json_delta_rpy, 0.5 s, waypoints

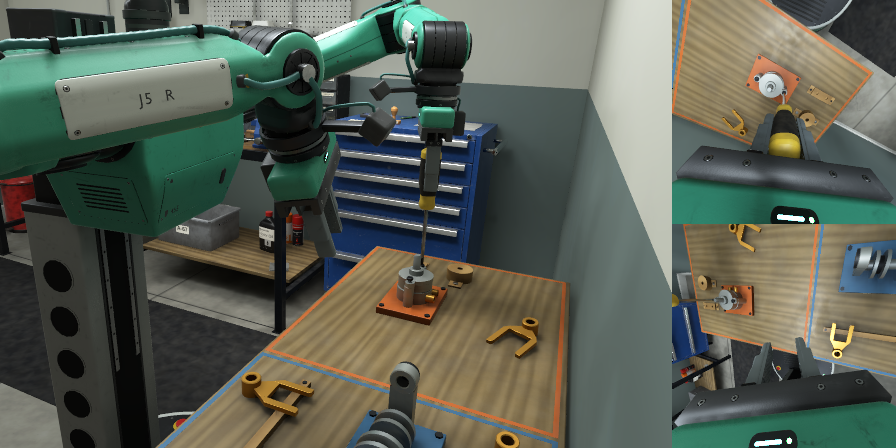R 453 -240 195, 16 39 -91, 10 -92 -38, 32. L 539 40 207, 2 0 -100, -18 98 0, 29. Base. Camera 616 -777 398, -26 91 -32, 96 29 4

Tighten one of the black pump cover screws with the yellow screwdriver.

{"right": {"position": {"x": 0.0, "y": -0.1, "z": 0.3}}, "left": {"position": {"x": -0.3, "y": 0.2, "z": -1.9}, "rotation": {"roll": 0.1, "pitch": -0.3, "yaw": -53.7}, "grip": 0.00}, "base": {"forward": 0.0, "left": 0.1, "turn_left": 0.0}}
